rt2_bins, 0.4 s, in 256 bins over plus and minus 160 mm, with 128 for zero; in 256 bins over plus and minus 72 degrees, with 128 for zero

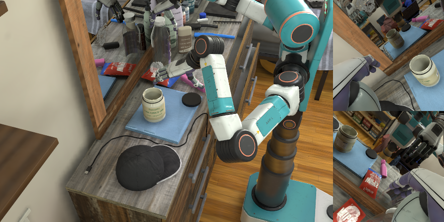R 617 -63 1184, 0 0 -100, 100 2 0, 93, tips 15 -10 122, 21 103 119, 4 105 123, -13 105 119, -28 101 98. L 417 315 1191, 1 -3 -100, -100 -1 -1, 93, tips 15 35 106, 21 -128 101, 4 -129 106, -13 -129 102, -31 -122 80. Camera 99 1247 1995, 27 -68 -69, -94 -33 -5

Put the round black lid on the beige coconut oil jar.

0 97 151 110 128 128 142 0 128 128 128 128 128 128 128 128 128 128 128 128 128 128 128 144 123 107 107 120 142 0 128 126 131 128 134 132 128 133 132 128 133 132 129 132 132
